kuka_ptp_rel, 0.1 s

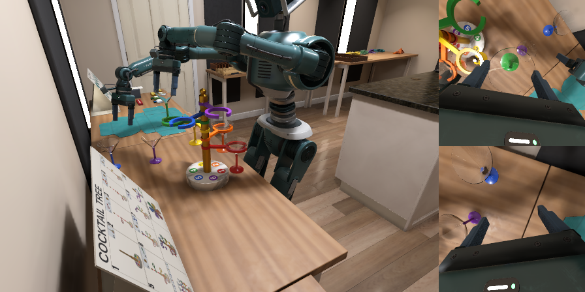R joints 93 28 -113 47 -69 62 -16, 667 -272 168, 23 14 -96, 50 -87 0, 100. L joints 108 -10 -96 63 -85 93 102, 496 -95 321, 22 13 -97, 50 -86 0, 85. Torso joints 469. Base. Camera 718 880 566, -38 -81 -46, -90 44 -2

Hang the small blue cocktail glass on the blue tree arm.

R: PTP_REL {A1 -0.07, A2 -0.09, A3 0.03, A4 -0.20, A5 0.04, A6 0.04, A7 -0.10}
L: PTP_REL {A1 -0.03, A2 -0.04, A3 -0.02, A4 -0.12, A5 -0.01, A6 -0.01, A7 -0.08}
L: GRIP(80.1)
SET_base({forward 10.4, left 14.2, turn_left 0.06})
